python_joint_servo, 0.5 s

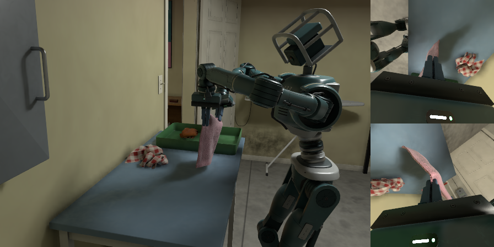R joints 113 54 -111 123 -64 41 0, 400 -69 211, 12 67 -73, -86 44 27, 3. L joints 110 43 -95 98 -70 92 -43, 459 168 249, -1 -10 -99, 99 -16 1, 2. Torso joints 460. Base. Camera 459 1408 561, 6 -97 -25, -100 -7 2
right.servo_j([1.977, 0.946, -1.938, 2.142, -1.118, 0.709, 0.003])
right.gripper.move(0.003)
left.servo_j([1.924, 0.742, -1.661, 1.713, -1.230, 1.602, -0.754])
left.gripper.move(0.002)
torso.move(0.460)
base.move(0.000, 0.000, 0.000)

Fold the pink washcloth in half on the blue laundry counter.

right.servo_j([2.070, 1.062, -1.887, 2.457, -1.240, 0.661, 0.008])
right.gripper.move(0.002)
left.servo_j([2.053, 0.948, -1.605, 2.080, -1.100, 1.654, -0.572])
left.gripper.move(0.000)
